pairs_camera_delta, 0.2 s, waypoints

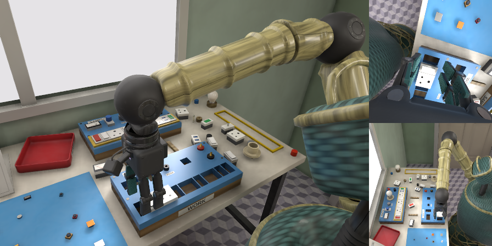R -88 157 556, -5 85 52, -57 -45 69, 54. Camera 509, 5 -85 -52

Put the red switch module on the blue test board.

position x=-14 y=-84 z=+82 rotation rx=+0.5 ry=-11.9 rz=-7.1 grip=+3
